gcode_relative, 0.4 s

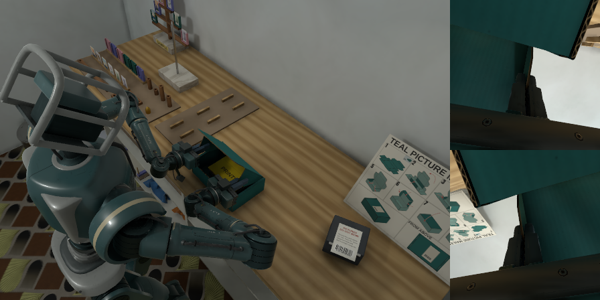R 480 -150 976, 99 -3 -15, 4 100 4, 3. L 481 70 975, 99 3 -15, -3 100 -4, 2. Base. Camera -51 -691 1941, 43 53 -73, 77 -64 0

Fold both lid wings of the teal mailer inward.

T1 G91 G1 X-2.7 Y0.1 Z-2.9 A-0.5 B-2.1 C0.8 S3.1
T2 G91 G1 X-2.8 Y0.8 Z-2.7 A0.3 B-1.8 C-0.3 S3.1
